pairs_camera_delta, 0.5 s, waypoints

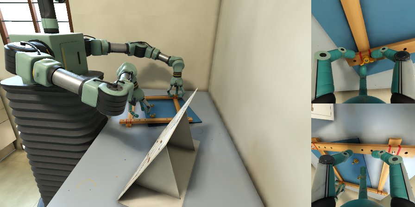R -73 47 937, 26 82 51, -83 -8 55, 52, tips 0 -37 147, 28 16 147, -28 16 147. L 148 -51 1268, -2 92 39, -96 10 -27, 42, tips 0 29 133, 25 -15 132, -25 -15 132. Base. Camera 500, 1 -91 -41

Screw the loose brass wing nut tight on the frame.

R: position x=+0 y=+0 z=+0 rotation rx=+0.0 ry=-0.1 rz=+0.0 grip=-20 thumb thumb_x=+0 thumb_y=+12 thumb_z=+0 index index_x=-9 index_y=-5 index_z=+0 middle middle_x=+9 middle_y=-5 middle_z=+0 | L: position x=+0 y=+1 z=+0 rotation rx=+0.1 ry=+0.0 rz=-0.1 grip=+1 thumb thumb_x=+0 thumb_y=+0 thumb_z=+1 index index_x=+0 index_y=+0 index_z=+0 middle middle_x=+0 middle_y=+0 middle_z=+0 | base forward=+0 left=+0 turn_left=+0.0
